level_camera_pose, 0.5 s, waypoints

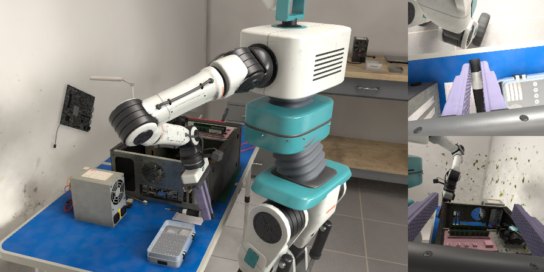R 121 385 1604, -49 0 -87, -87 0 49, 120. L 20 686 1052, 25 97 -7, -27 0 -96, 16. Base. Camera 739, 0 38 93, 100 -1 0
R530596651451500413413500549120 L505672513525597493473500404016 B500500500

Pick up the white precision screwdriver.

R530596651451500413413500549042 L486647527525597493473500404000
